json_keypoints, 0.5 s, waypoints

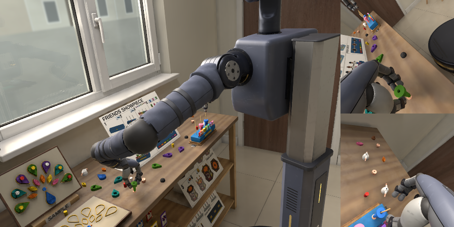R 544 -145 891, 2 2 -100, 76 -65 0, 36, tips 15 21 124, 24 72 125, 6 72 125, -10 40 66, -22 39 60. L 349 458 793, 0 0 -100, -21 98 0, 18, tips 15 -30 124, 24 -64 125, 6 -63 124, -10 -40 61, -21 -40 55. Base. Camera -518 847 1443, 76 -54 -36, -60 -79 -10
{"right": {"points": [541.7, -147.2, 1010.6, 522.8, -126.5, 890.6, 565.2, -163.1, 890.7], "thumb": [15.4, 21.0, 124.1], "index": [24.1, 71.8, 125.4], "middle": [5.8, 72.4, 124.8], "ring": [-9.7, 40.2, 66.1], "little": [-21.6, 39.4, 59.8]}, "left": {"points": [348.6, 458.0, 913.1, 344.8, 477.1, 793.1, 352.9, 439.6, 793.0], "thumb": [15.3, -30.5, 123.8], "index": [23.5, -64.4, 125.2], "middle": [6.3, -63.2, 124.4], "ring": [-9.9, -40.4, 60.6], "little": [-21.3, -39.9, 54.7]}, "base": [0.0, 0.0, 0.000]}

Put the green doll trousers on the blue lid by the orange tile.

{"right": {"points": [542.7, -147.5, 1011.4, 521.5, -125.0, 891.7, 566.7, -164.1, 891.2], "thumb": [15.4, 18.0, 124.1], "index": [24.1, 75.8, 125.4], "middle": [5.8, 75.4, 124.8], "ring": [-9.8, 40.4, 65.4], "little": [-21.0, 39.2, 59.1]}, "left": {"points": [348.8, 457.6, 916.3, 346.1, 468.7, 796.3, 351.0, 446.1, 796.3], "thumb": [15.3, -37.5, 121.8], "index": [22.7, -60.2, 123.8], "middle": [6.3, -60.8, 124.2], "ring": [-9.8, -42.1, 56.2], "little": [-21.6, -41.8, 50.7]}}
